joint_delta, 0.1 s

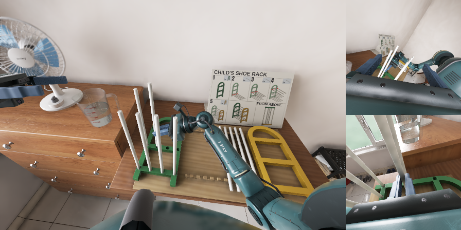R joints 20 12 -18 95 -110 68 -55, 500 -19 138, 27 87 -41, 96 -29 0, 10. L joints 37 39 1 93 -57 89 -33, 462 224 410, 6 -100 -7, -95 -8 29, 110. Torso joints 487. Base. Camera 111 -16 582, 73 -14 -67, -19 -98 0

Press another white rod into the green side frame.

R495499499489504493485490
